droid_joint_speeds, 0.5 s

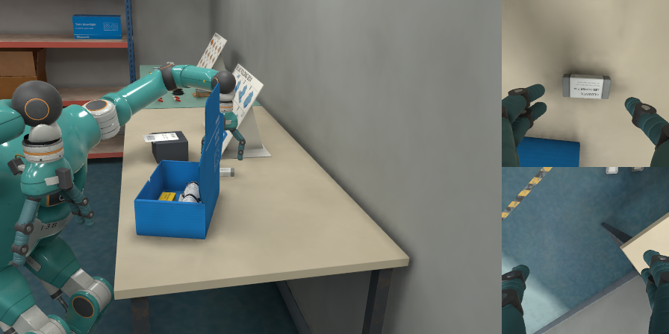R joints 140 96 -76 104 -67 110 135, 461 -340 169, 0 -2 -100, 3 100 -2, 126, tips 0 -75 145, 12 74 147, -12 74 147. L joints 120 110 -74 112 -70 91 53, 449 394 65, 3 -7 -100, 93 38 0, 92, tips 0 55 145, 12 -54 146, -12 -54 147. Torso joints 277. Base. Camera 1013 -863 591, -32 87 -38, 93 36 3

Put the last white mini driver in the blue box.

[0.00, 0.00, 0.00, 0.00, 0.00, 0.00, 0.00, 0.00, 0.000, 0.000, 0.000, 0.000, 0.000, 0.000, 0.000, 0.000, 0.000, -0.13, 0.00, -0.07, 0.07, -0.07, -0.20, 0.00, 0.26, 0.000, 0.000, 0.000, 0.000, 0.000, 0.000, 0.000, 0.000, 0.000, 0.000, 0.000, 0.000, 0.000]
